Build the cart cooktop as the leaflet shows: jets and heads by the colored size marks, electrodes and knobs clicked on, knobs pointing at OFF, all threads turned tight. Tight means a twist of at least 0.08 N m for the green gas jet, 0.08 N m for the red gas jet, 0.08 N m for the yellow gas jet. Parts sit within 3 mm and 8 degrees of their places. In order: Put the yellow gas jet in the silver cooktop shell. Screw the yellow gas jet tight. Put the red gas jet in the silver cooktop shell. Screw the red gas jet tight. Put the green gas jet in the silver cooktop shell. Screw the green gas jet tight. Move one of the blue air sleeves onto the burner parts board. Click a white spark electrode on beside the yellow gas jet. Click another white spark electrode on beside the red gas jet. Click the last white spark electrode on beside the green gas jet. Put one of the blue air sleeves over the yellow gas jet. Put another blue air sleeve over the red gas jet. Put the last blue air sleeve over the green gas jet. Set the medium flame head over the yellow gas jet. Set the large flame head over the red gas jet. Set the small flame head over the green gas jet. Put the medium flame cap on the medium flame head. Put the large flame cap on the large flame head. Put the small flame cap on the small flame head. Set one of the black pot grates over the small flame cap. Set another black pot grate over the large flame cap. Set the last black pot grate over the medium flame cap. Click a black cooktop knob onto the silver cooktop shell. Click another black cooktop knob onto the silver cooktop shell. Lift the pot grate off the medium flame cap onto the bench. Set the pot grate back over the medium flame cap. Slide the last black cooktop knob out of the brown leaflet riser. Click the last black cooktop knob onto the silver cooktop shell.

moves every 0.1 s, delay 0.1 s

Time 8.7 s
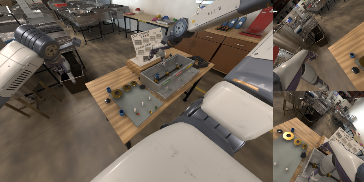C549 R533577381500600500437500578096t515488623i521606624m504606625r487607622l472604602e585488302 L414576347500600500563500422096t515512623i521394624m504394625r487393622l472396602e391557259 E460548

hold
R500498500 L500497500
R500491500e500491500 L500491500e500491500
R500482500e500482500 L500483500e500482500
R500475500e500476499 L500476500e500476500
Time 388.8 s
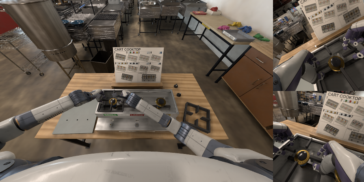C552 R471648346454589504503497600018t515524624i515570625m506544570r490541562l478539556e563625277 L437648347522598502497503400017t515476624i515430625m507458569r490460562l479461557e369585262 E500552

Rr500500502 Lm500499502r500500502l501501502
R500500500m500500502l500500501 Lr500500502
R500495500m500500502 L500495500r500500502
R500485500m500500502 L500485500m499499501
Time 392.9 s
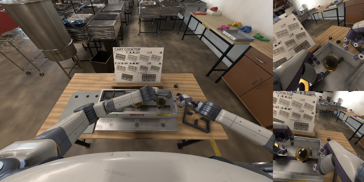C552 R568638329457589516529497596018t515524624i515570625m507543574r490541566l478539560e635581236 L536638339522597496471503404017t515476624i515430625m506457574r490460566l479461559e438609300 E500552

B500466482
B500453475
B501444471
B502439469
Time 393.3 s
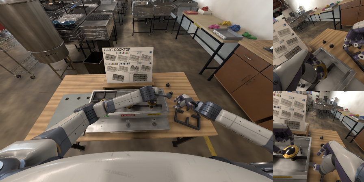C552 R568638329457589516530497595018t515524624i515570625m507543574r490541566l478539560e633581237 L536638339522597496471503404017t515476624i515430625m506457574r490460566l479461559e435609299 E500552

B504438468
B505442470
B505451474
B505461479
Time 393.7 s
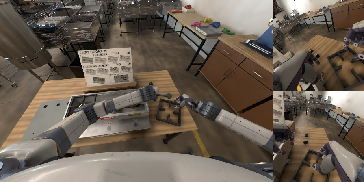C552 R568638329457589516529497596018t515524624i515570625m507543574r490541566l478539560e635581236 L536638339522598496471503404017t515476624i515430625m506457574r490460566l479461559e437609300 E500552

B504475486
hold
hold
hold
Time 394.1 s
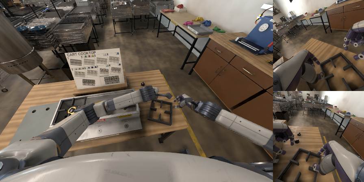C552 R567638329456588516529497596018t515524624i515570625m507543574r490541566l478539560e634580236 L535638339521598496471502404017t515476624i515430625m506457574r490460566l479461559e437609300 E500552

hold
hold
hold
hold
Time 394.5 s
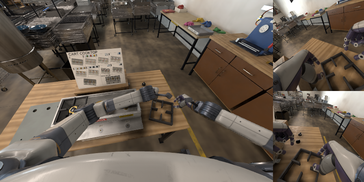C552 R568638329457589516530497596018t515524624i515570625m507543574r490541566l478539560e636581236 L536638339522597496471503404017t515476624i515430625m506457574r490460566l479461559e438609300 E500552

hold
hold
hold
hold
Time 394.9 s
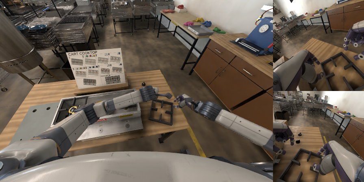C552 R568638329457589516529497596018t515524624i515570625m507543574r490541566l478539560e636581236 L536638339522597496471503404017t515476624i515430625m506457574r490460566l479461559e438609300 E500552

R501505500 L501505500
R500510500 L500510500
R500520500500499500500 L500521499500499500500
R501530501 L501530500
